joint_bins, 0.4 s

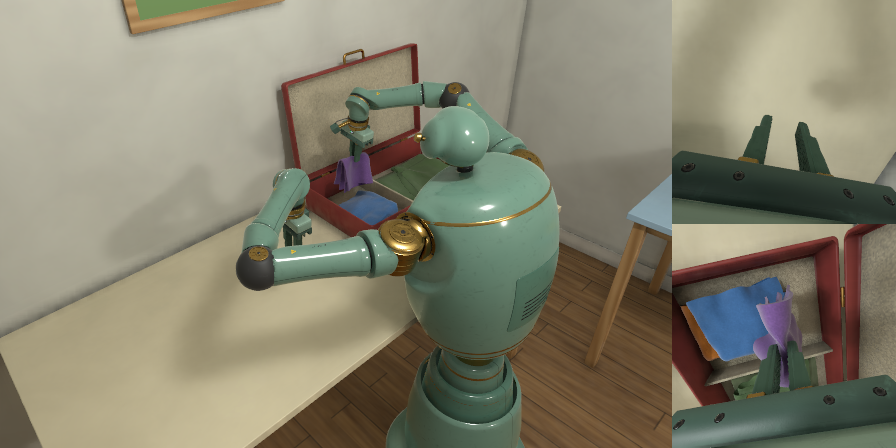R joints 126 16 -117 68 -94 92 -73, 631 -128 225, 15 -1 -99, 99 0 15, 11. L joints 118 71 -95 128 132 -112 2, 415 305 190, 10 1 -99, 99 -2 10, 30. Torso joints 256. Base. Camera -517 918 1037, 63 -52 -57, -66 -75 -4

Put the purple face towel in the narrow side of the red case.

115 122 128 112 120 108 132 15 128 128 128 128 128 128 128 70 128 128 128 128
